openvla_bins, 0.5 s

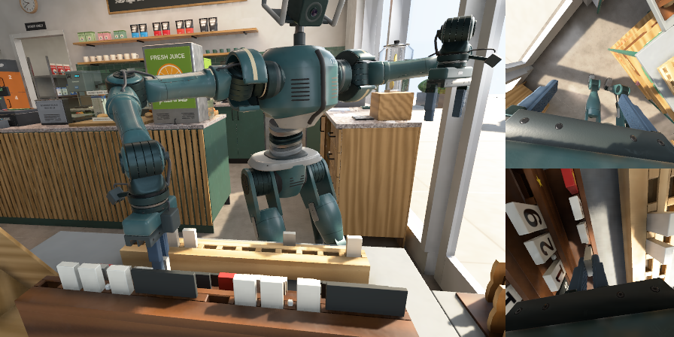R -177 183 522, 5 95 30, 16 -30 94, 11. L 522 -148 740, 5 95 30, -91 17 -39, 110. Base. Camera 414, -5 -95 -30

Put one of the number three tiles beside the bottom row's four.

129 146 134 128 128 128 0 128 128 128 128 128 128 255 128 128 128
